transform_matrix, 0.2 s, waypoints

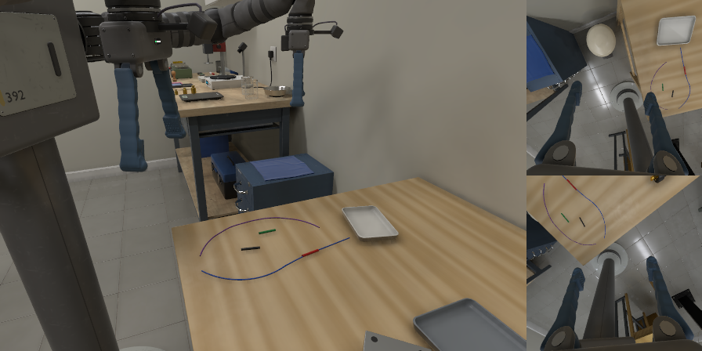R 399 -115 271, 0 0 -100, 6 -100 0, 124. L 564 337 261, 0 0 -100, 6 -100 0, 124. Camera 639 -516 418, -18 89 -41, 98 19 -2
right matrix: 0.998 0.057 -0.001 0.399 0.057 -0.998 0.001 -0.115 -0.001 -0.001 -1.000 0.271; gripper: 0.124
left matrix: 0.998 0.060 0.000 0.564 0.060 -0.998 0.000 0.337 0.000 0.000 -1.000 0.261; gripper: 0.124

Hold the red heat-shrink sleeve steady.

right matrix: 0.998 0.062 0.003 0.400 0.062 -0.998 0.003 -0.115 0.003 -0.003 -1.000 0.269; gripper: 0.084
left matrix: 0.998 0.056 0.003 0.565 0.056 -0.998 -0.004 0.335 0.002 0.004 -1.000 0.260; gripper: 0.084
